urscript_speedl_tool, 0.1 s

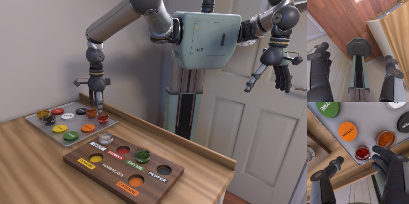R -231 402 861, 0 100 0, -37 0 93, 68, tips 0 -44 145, 23 41 147, 0 42 146, -23 41 147. L 422 227 716, 0 100 0, -97 0 -23, 126, tips 0 76 145, 23 -74 147, 0 -74 147, -23 -74 147. Base. Camera 502, 2 39 92, 100 -5 0

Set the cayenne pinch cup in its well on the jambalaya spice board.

speedl(in_tool([0.060, 0.206, 0.005, 0.00, 0.00, 0.00]), a=5) # right
rq_move(118) # right
set_thumb([0.000, 0.000, 0.000]) # right
set_index([0.000, 0.000, 0.000]) # right
set_middle([0.000, 0.000, 0.000]) # right
set_ring([0.000, 0.000, 0.000]) # right
speedl(in_tool([0.000, 0.000, 0.000, 0.00, 0.00, 0.00]), a=5) # left
rq_move(0) # left
set_thumb([0.000, 0.000, 0.000]) # left
set_index([0.000, 0.000, 0.000]) # left
set_middle([0.000, 0.000, 0.000]) # left
set_ring([0.000, 0.000, 0.000]) # left
set_base([0.000, 0.000, 0.00])
